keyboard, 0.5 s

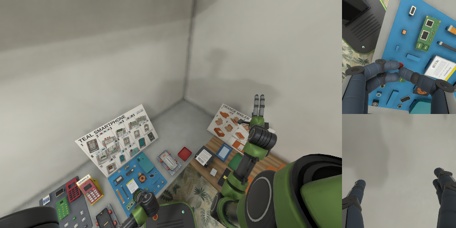R 470 432 457, 34 -20 92, -34 -94 -8, 126, tips 0 -75 146, 12 74 147, -12 74 147. L -181 909 102, -9 99 5, -87 -10 49, 0, tips 0 8 129, 12 -8 131, -12 -6 130. Base. Camera 1707, 0 73 68, 100 0 0

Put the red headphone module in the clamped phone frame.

R> d1 f1 w1 L> d46 r1 w130
